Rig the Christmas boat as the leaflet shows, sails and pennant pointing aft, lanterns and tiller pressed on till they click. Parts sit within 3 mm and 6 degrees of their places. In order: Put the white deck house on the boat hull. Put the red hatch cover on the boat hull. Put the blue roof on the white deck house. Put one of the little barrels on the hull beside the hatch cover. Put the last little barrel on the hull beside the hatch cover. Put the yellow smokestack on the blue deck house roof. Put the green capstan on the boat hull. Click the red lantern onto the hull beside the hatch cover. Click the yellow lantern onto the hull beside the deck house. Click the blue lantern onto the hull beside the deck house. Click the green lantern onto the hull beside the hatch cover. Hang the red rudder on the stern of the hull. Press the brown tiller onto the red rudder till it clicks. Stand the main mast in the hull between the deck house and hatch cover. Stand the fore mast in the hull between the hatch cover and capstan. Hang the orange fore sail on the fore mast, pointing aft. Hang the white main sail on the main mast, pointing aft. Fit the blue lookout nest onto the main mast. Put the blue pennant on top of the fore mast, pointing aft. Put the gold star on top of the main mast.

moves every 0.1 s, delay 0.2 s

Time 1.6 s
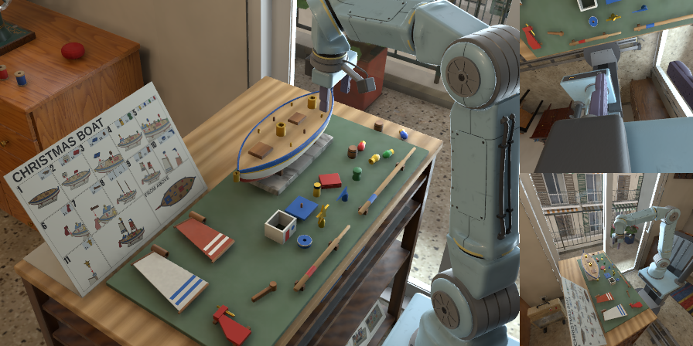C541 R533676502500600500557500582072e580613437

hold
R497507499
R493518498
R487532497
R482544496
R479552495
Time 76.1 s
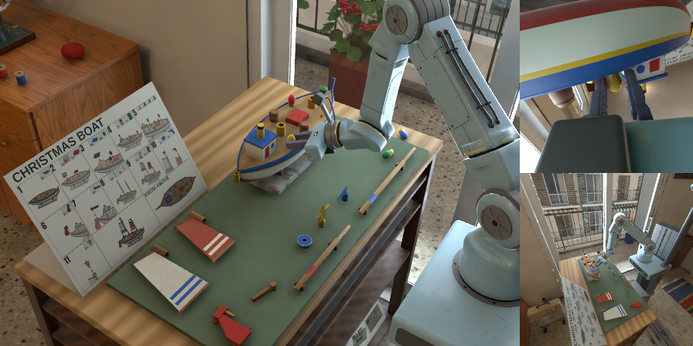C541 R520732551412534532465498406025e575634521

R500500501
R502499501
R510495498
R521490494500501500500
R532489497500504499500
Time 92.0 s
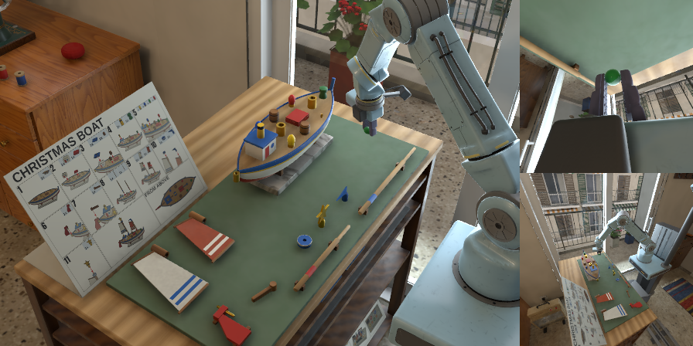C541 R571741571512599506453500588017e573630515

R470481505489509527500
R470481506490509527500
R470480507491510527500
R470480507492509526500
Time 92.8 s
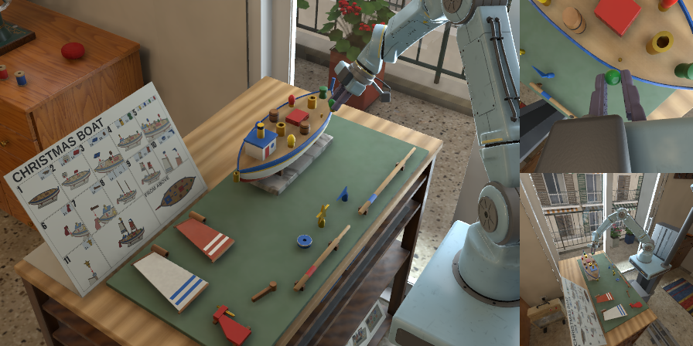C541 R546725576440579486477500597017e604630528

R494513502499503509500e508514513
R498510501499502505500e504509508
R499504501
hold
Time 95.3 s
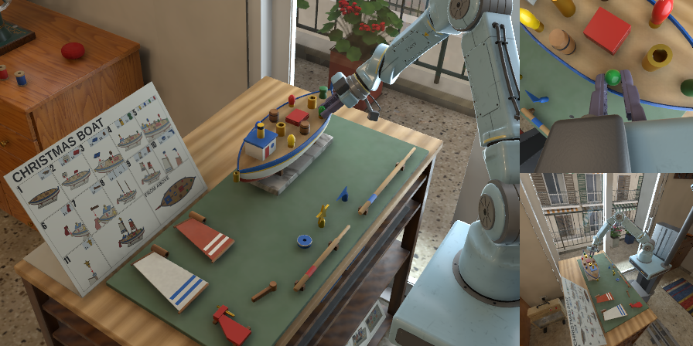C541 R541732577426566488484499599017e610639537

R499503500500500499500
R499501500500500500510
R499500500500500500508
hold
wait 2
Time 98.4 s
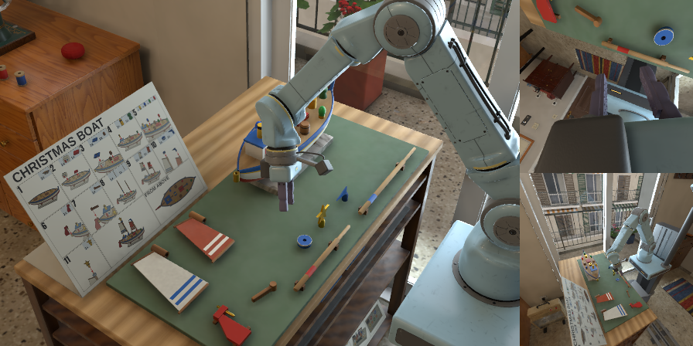C541 R513724478507590457529540587040e563617481

R468515458510505491500
R466518462510506493500
R464521464510507495500
R462525465509508497500
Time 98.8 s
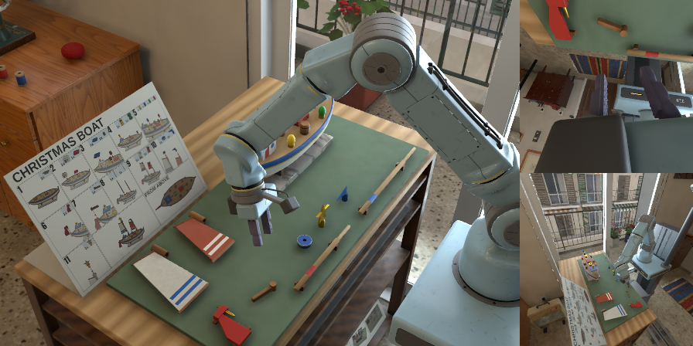C541 R500729459518593469540521589040e550623465

R463527468509508498500e473534464
R466530473508508498500
R473531477507508499500
R484529488505506499500
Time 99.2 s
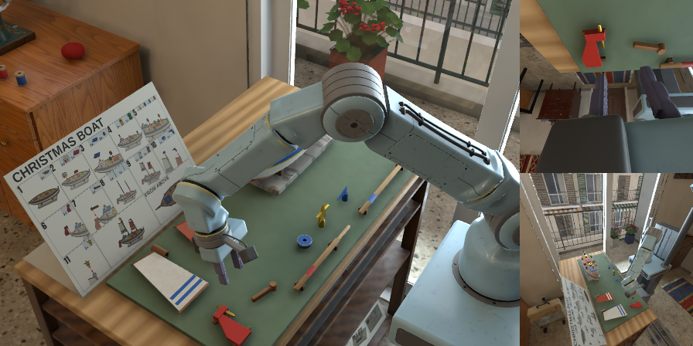C541 R484740444520596481551506586040e538637450

R494525496503504499500
R499514501501502499500
R500505501
hold
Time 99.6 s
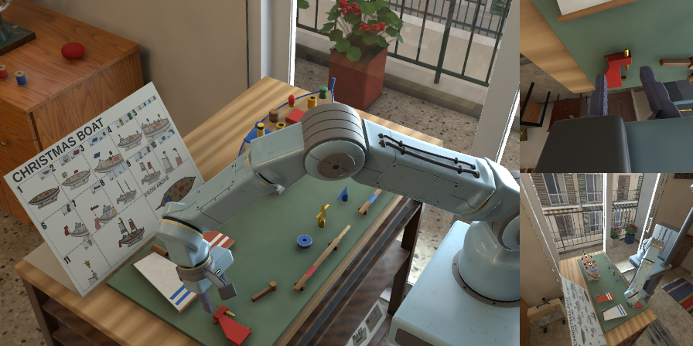C541 R478752439521597485558500582040e530649442

hold
R501505501
R501512501500501500500
R501515500
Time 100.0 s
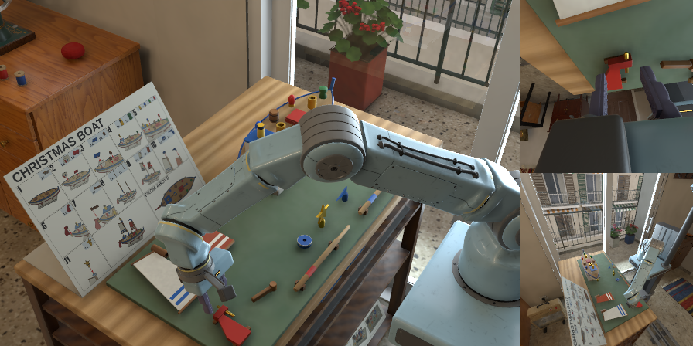C541 R478752439521597485558500582040e530651442

R500513500
R501510501
R501507502
hold
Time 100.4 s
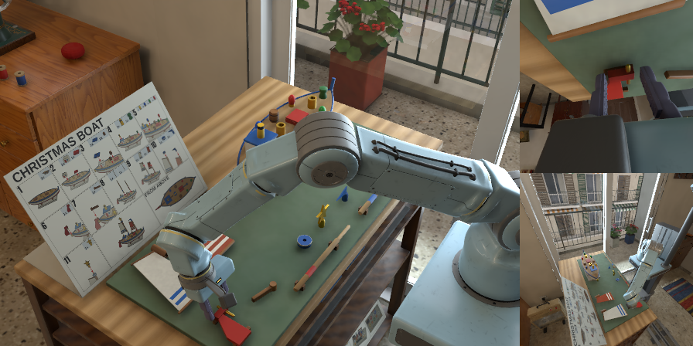C541 R479758439521597485559500581040e528654442

hold
R500500500500500500480
hold
hold
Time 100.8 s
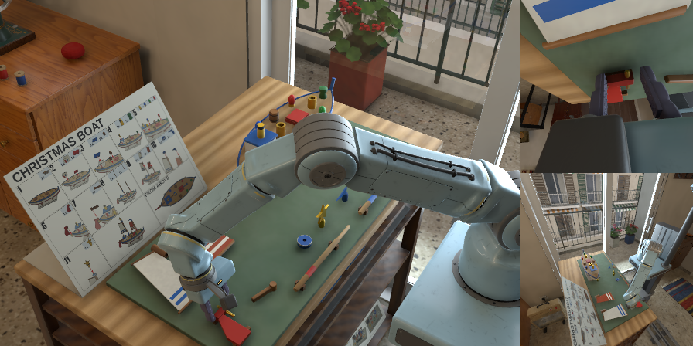C541 R479759440521597485559500581040e528655443

hold
hold
hold
R500488501501499502500
R500476504503499504500
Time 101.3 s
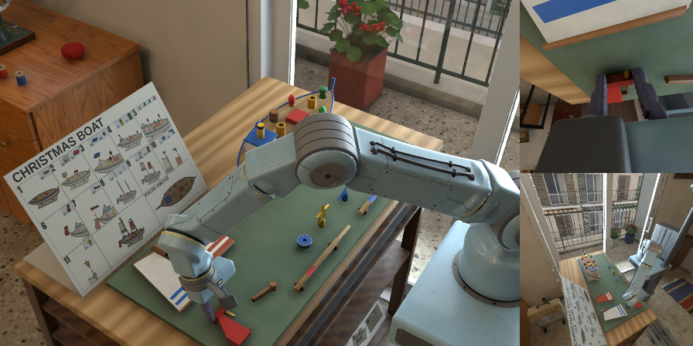C541 R479760440521597485559500581032e527655443

R501470516507500509500
R501471530510500514500
R502475541512500518500
R503481546514500519500
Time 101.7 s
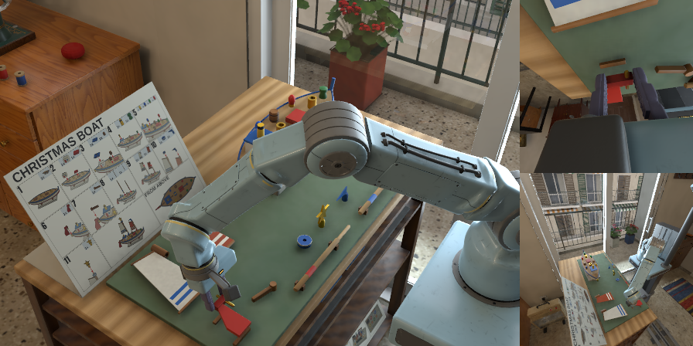C541 R479751443514599490558500581032e532646441

R503484547515500520500
R503483547516501522500
R503482547516501523500
R502483545516500522500
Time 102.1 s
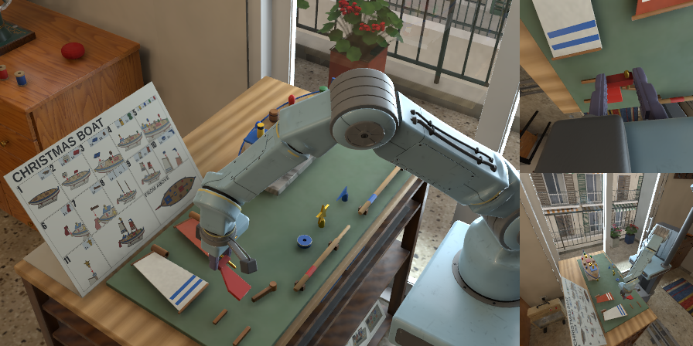C541 R480742462486598510558500582032e541633442

R502483545517500522500
R503482545517501523500
R504481545516501523500
R504481546516500522500
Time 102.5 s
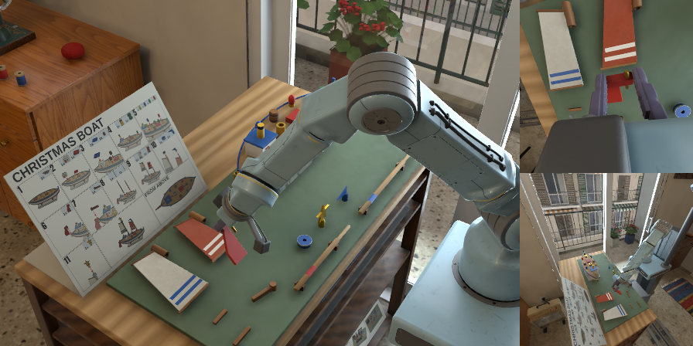C541 R481734482454583532558500582032e547627441

R504481547516500522500
R505481547515500521500
R505486544512500518500
R504493538510500514500
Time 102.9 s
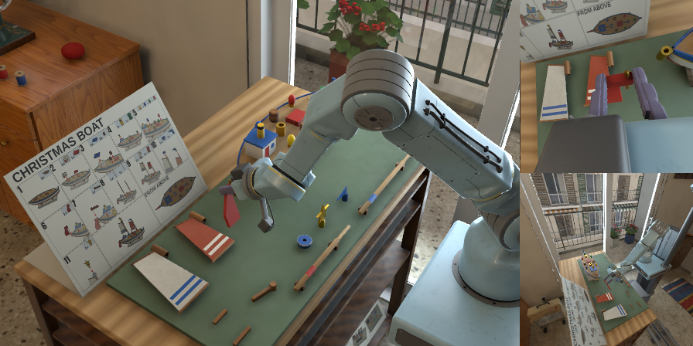C541 R482726502431554548558501582032e545628446

R502506524507500510500
R501516511505500507500
R501513504
R500505501
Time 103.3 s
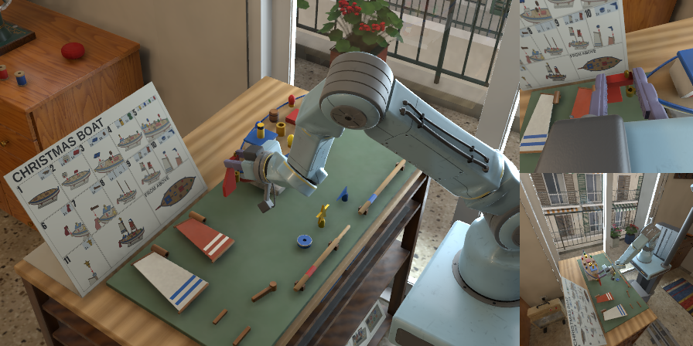C541 R484723518422530554557501582032e539635455

hold
hold
hold
R500500500500500501500
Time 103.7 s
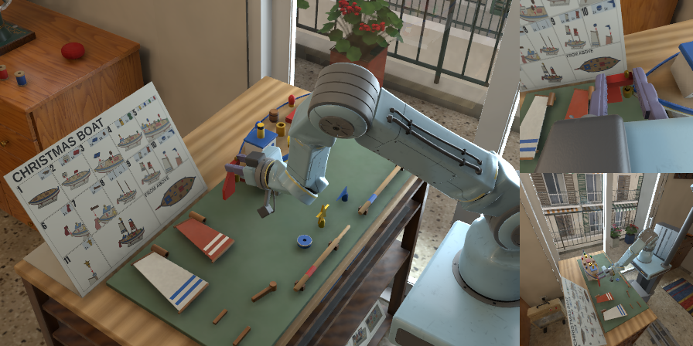C541 R484726519421526555557501582032e535640456

hold
R500501500
R500503500499501500500
R500505500
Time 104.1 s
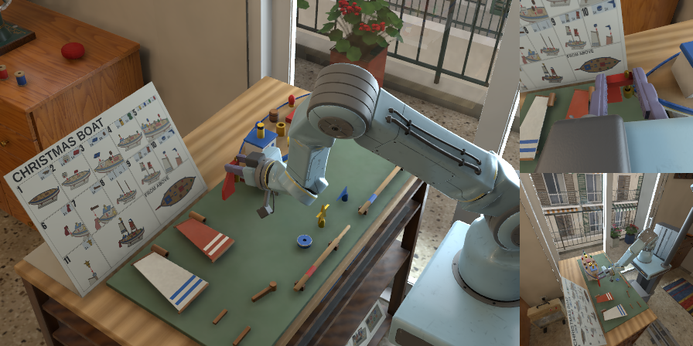C541 R484726519421526555557501582032e535640456

R500505500500500500500
R500505500
R500505500
R500505500
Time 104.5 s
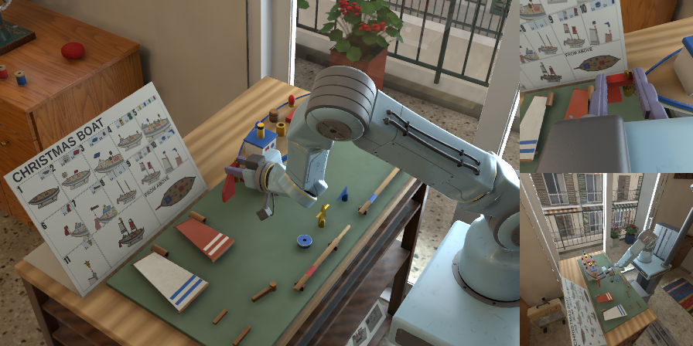C541 R484728519421526556558502581032e534641456

R500505500
R500505500
R500505500
R500506500
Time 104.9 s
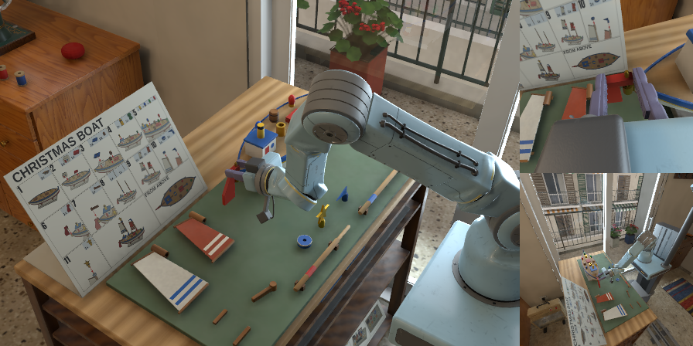C541 R484730519421526556558502582032e533643456

hold
R500501500
R500501500
hold
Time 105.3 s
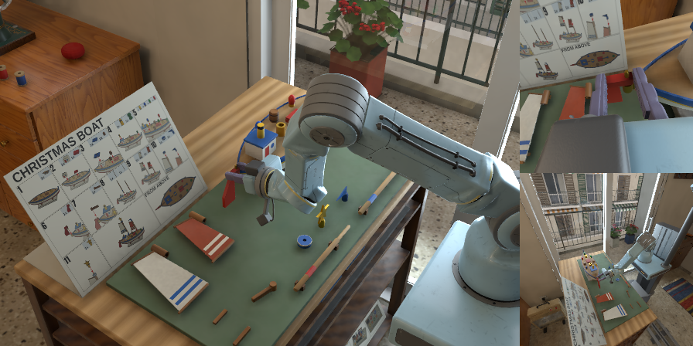C541 R484732519421526556558502582032e532645457

hold
R500501500500500500512
R499500500
R498500498
R498499495
R506495490
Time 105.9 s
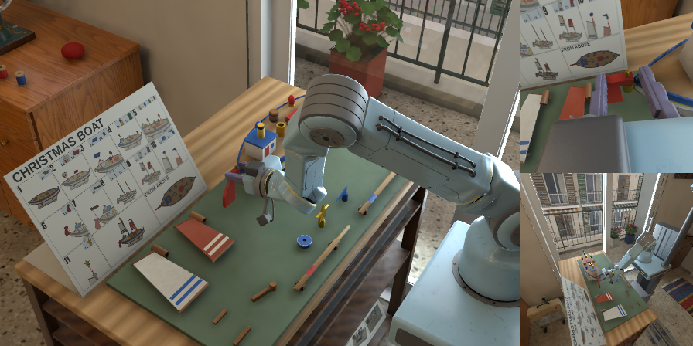C541 R484732519421526556558501581043e532645457

R516491486500500499500
R522492481500500493500
R522496476499500485500
R519502472499498480500
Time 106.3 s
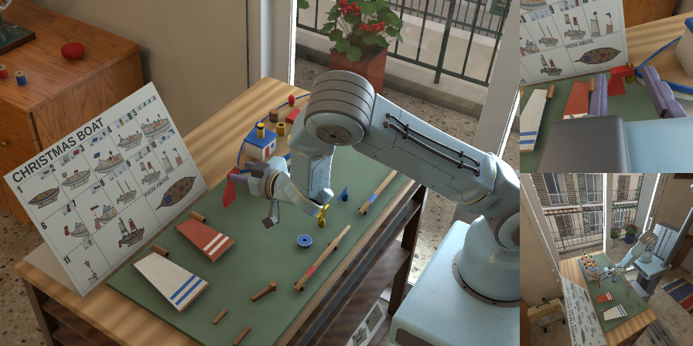C541 R488730514422527556558500581044e534642454

R515507470499495478480
R511510469499492477500
R509511469499490476500
R509511470499488476500
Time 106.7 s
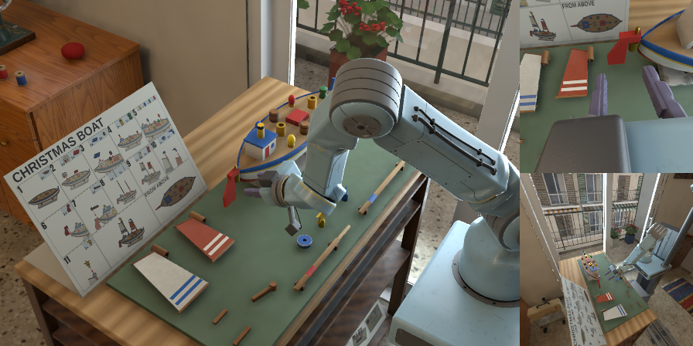C541 R496731501431550551551484584040e542632445

R508511471499486477500
R509511471499484477500
R509511471499483477500
R509510471498481477500
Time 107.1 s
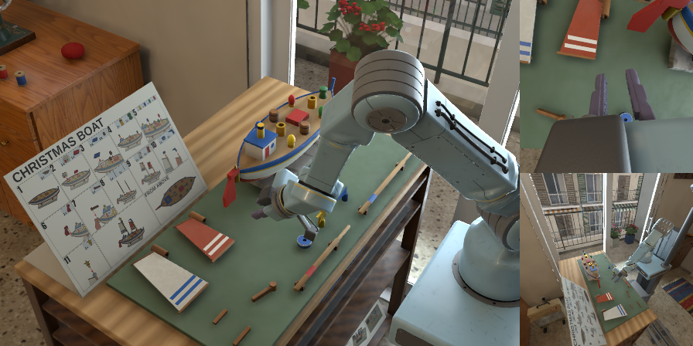C541 R500736488444573538525471592024e549626440

R509510470497480478500
R510511470496478478500
R510511469495477479500
R510510470494477481500
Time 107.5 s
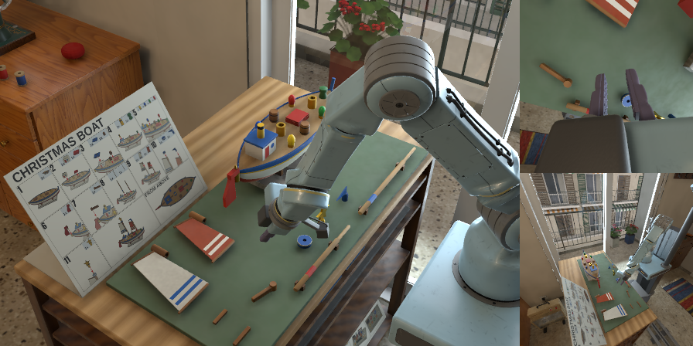C541 R504741475463590522487471595024e553622443

R510512470494478482500
R508516476494481483500
R506519483494485485500
R504520490495490489500
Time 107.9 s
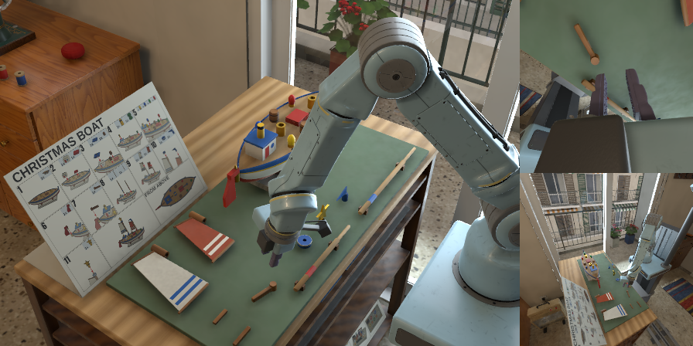C541 R509746462486599506449487585024e552621456

R503519495497494494500
R501512498499497497500
hold
hold
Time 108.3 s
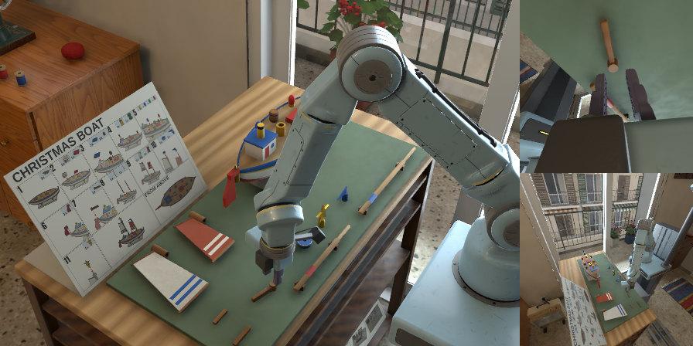C541 R511754458499600500437500577024e546628465

R501505500499501500500
R501511500
R500514500
R500513499
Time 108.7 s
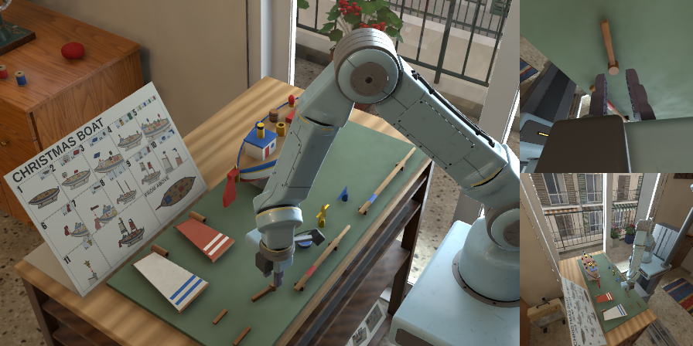C541 R511756458500600499437501578024e544630466

R500510501
R499506502
R498503501
hold
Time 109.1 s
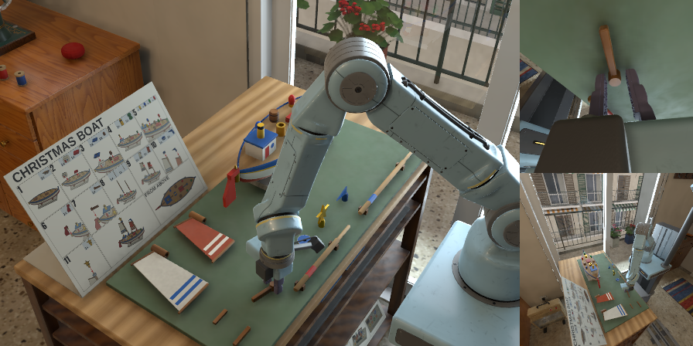C541 R511761458500600499437501578024e541634465

R500500500
R501500500500500500483
hold
R500500500
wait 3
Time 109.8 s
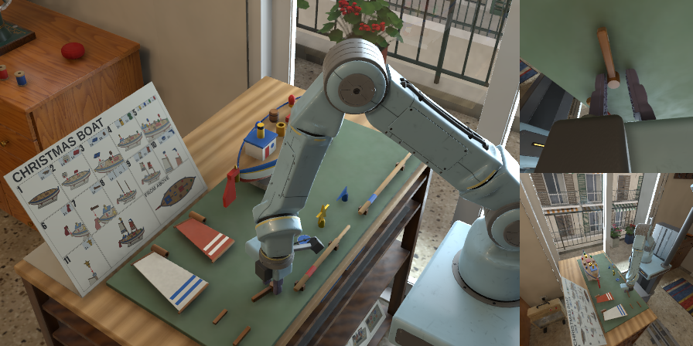C541 R510761459500600499437501578024e540634465

hold
hold
hold
hold
